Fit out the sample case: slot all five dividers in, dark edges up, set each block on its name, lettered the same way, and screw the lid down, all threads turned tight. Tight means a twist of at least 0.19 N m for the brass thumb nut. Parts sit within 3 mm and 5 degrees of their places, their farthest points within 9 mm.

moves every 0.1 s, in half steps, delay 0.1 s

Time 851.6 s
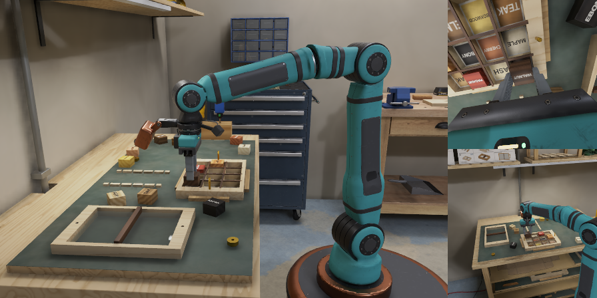C516 R472594511500600500489500401041

R502514500
R502508500
R502502500500500500504
hold
hold
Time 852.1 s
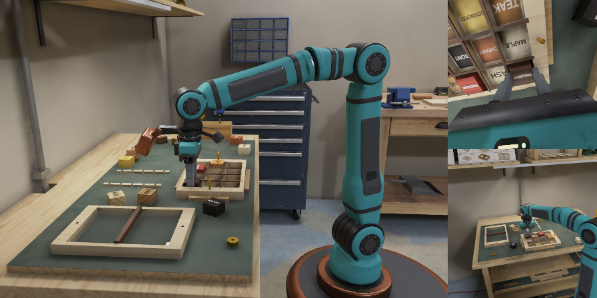C516 R472597511500600500489500401045

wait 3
R502482502
R500468502
R493458497
R479462488498502500500
R450474474500508500500
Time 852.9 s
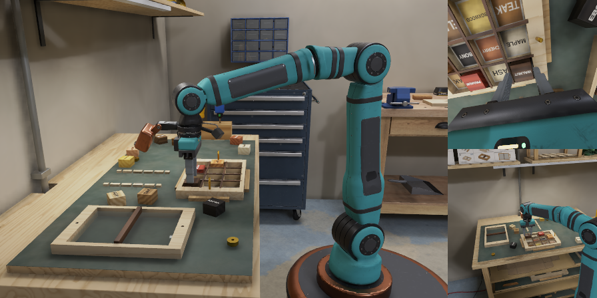C516 R472593511500600500489500401045

R422486459500512500500
R401496447500514500500
R394500442500516500513
R401504447500514500500
R413506455500512500500
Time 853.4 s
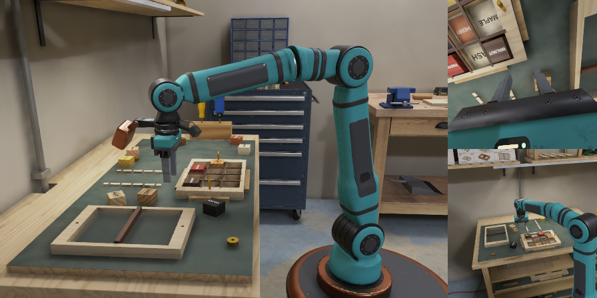C516 R455591502500600500481500402053

R442506469498508502500
R468504484498506502500
hold
R498498500
hold
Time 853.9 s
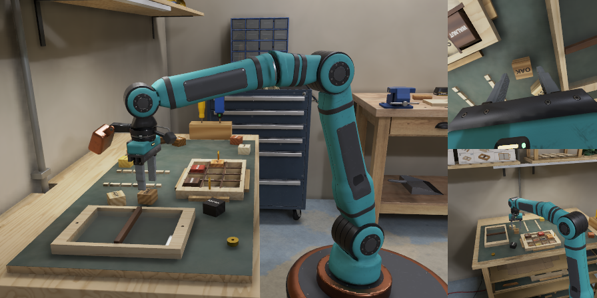C516 R443592495500600500474500403058

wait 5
R503496504
hold
hold
hold
R500508500
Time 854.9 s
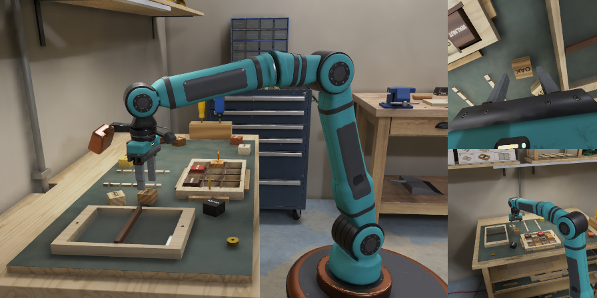C516 R443592495500600500474500403058

R500518500500498500500
R500528500
R502530502
R502522502
R502514502
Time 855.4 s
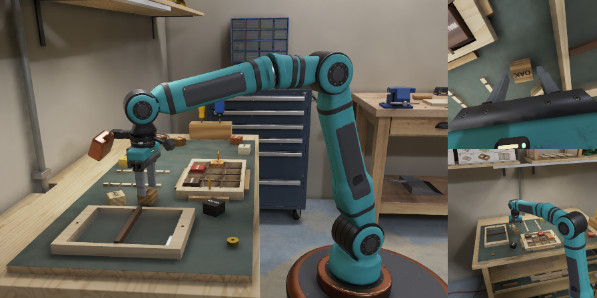C516 R442598495500600500475500403058

R502506502
hold
hold
R502496502500500500481
hold
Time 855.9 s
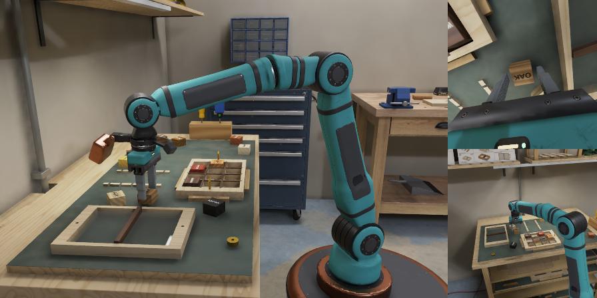C516 R442599495500600500475500403058

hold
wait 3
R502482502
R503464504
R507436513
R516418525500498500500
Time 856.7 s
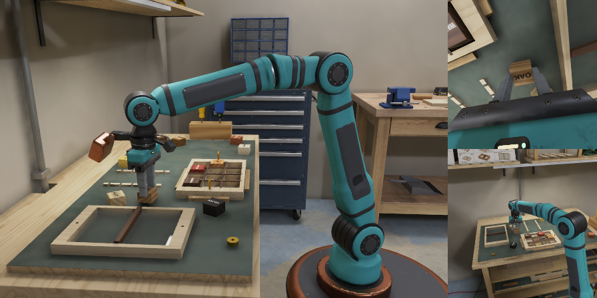C516 R443595495500600500475500403041

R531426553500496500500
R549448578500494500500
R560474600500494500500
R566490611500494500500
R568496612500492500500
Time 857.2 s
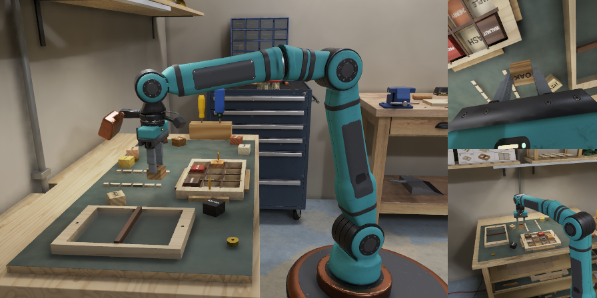C516 R451584509500600500478500402041

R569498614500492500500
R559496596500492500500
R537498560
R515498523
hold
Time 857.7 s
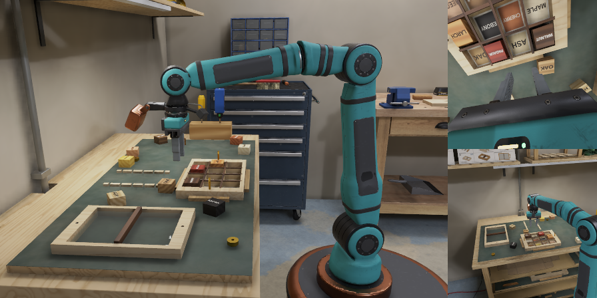C516 R462584529500600499483499401039

hold
R499498494
R492500483
R477508458500502500500
R464520436500504500500
